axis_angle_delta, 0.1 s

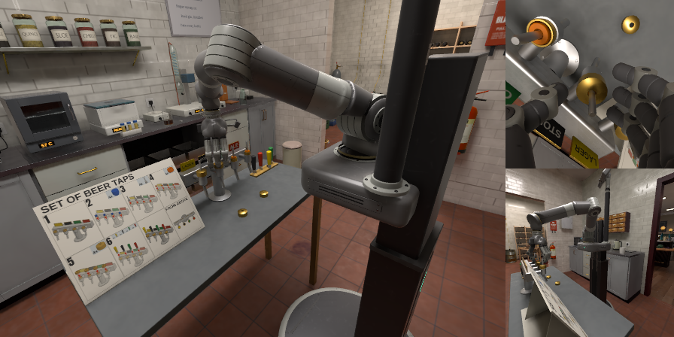R 576 138 1023, 1 0 -100, -79 61 -1, 55, tips 0 -39 176, 30 35 178, 0 39 178, -30 35 178. Base. Camera -190 668 1392, 66 -62 -42, -70 -71 -6

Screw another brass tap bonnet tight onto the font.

position: -2.6 -0.2 1.7; gripper: 5.1; thumb: 0.0 0.0 0.0; index: 0.0 0.1 0.0; middle: 0.0 -0.3 0.0; ring: 0.0 0.1 0.0
base: 0.0 0.0 0.0
